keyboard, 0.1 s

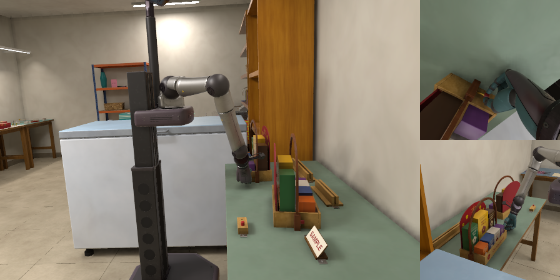R 188 486 1576, 22 34 91, 0 94 -35, 1, tips 16 36 124, 16 59 125, 6 45 64, -10 42 57, -22 41 52. Base. Camera 523, -1 17 99, 100 5 0

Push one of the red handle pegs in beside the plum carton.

> d1 x1
